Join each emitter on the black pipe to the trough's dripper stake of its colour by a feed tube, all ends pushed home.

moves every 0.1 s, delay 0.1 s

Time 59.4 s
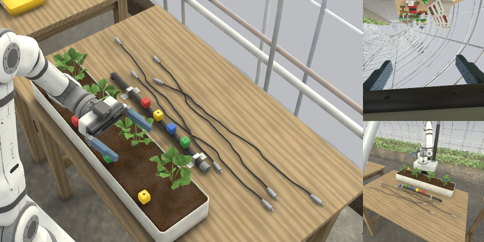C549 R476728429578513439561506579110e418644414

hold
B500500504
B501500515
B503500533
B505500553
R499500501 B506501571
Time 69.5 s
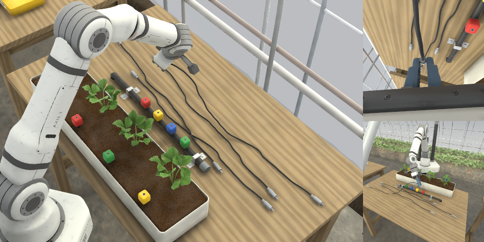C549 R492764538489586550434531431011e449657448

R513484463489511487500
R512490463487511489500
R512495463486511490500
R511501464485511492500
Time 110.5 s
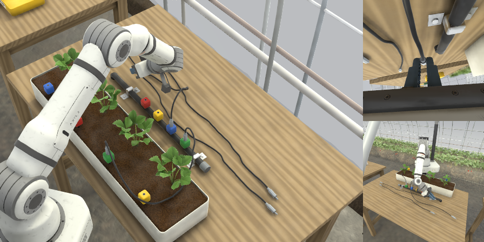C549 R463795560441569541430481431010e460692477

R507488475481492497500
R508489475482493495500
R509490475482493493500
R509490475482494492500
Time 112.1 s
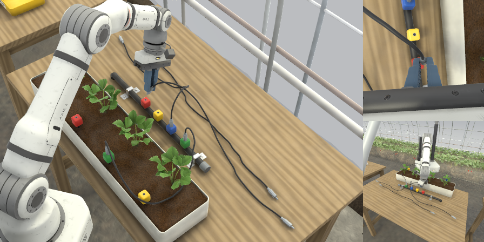C549 R480782521497590457420472447010e447679475

R510500485495499480500
R509503487496499480500
R508506490497499481500
R506509492498499483500
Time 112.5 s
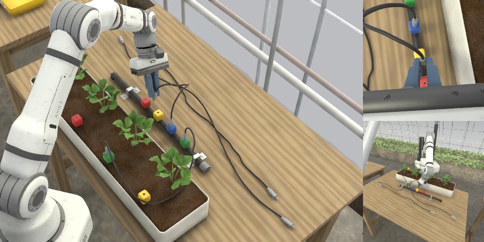C549 R483783516519586452416489447010e442676476

R504513494499500489500
R502516496499500494500
R502511498
R500505500
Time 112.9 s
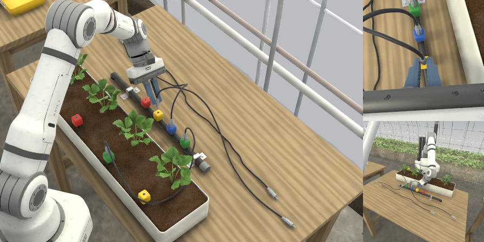C549 R485789514531581450415500447010e441679478

R500500500
hold
hold
hold
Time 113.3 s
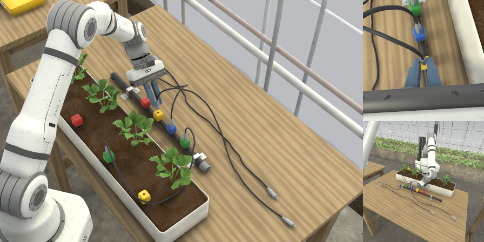C549 R485789514531581450415500447010e441679478

hold
hold
hold
hold
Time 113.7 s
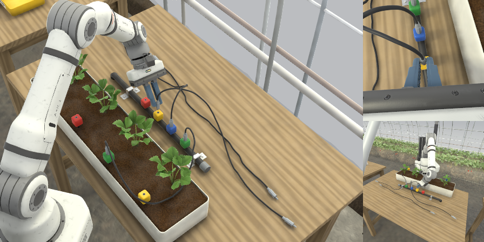C549 R485789514531581450415500447010e441679478

hold
hold
hold
hold
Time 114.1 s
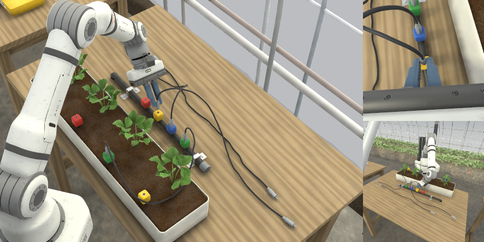C549 R485789514531581450415500447010e441679478

hold
hold
R500502499
R500504498
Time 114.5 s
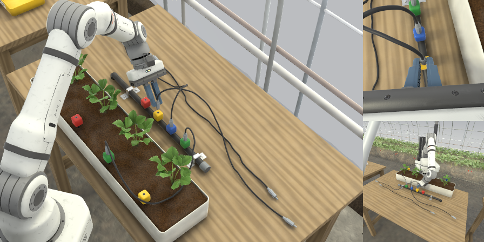C549 R485789514531581450415500447010e441679478

R500506498
R500505499
R500506500
R500508500
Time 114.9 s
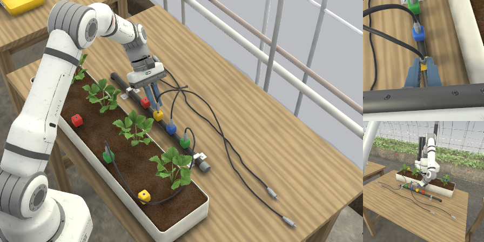C549 R485791513531581450415500447010e441680479

R500510499501500500500
R500512499502500501500
R500514499503500502500
R500517499
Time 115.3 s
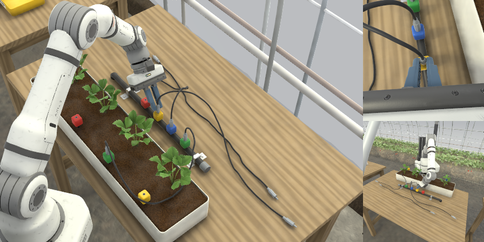C549 R485793513531582452415501447010e442681479

hold
R500514499
hold
hold
hold
